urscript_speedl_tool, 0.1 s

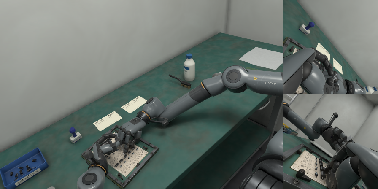R -164 691 576, -44 76 -48, -57 -65 -51, 0, tips 24 44 81, 24 48 124, 6 44 75, -13 40 67. L -179 596 560, 68 2 73, 70 -31 -64, 0, tips 16 -34 108, 24 -52 110, 6 -45 64, -14 -42 57. Camera 1607, -8 59 80, 99 14 0

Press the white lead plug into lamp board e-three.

speedl(in_tool([0.000, 0.000, 0.000, 0.00, 0.00, 0.00]), a=5) # right
rq_move(255) # right
set_thumb([0.000, 0.000, 0.000]) # right
set_index([0.000, -0.013, -0.004]) # right
set_middle([0.000, 0.000, 0.000]) # right
set_ring([0.000, 0.000, 0.000]) # right
speedl(in_tool([0.000, 0.000, 0.000, 0.00, 0.00, 0.00]), a=5) # left
rq_move(255) # left
set_thumb([0.000, 0.000, 0.000]) # left
set_index([0.000, -0.010, -0.001]) # left
set_middle([0.000, 0.000, 0.000]) # left
set_ring([0.000, 0.000, 0.000]) # left
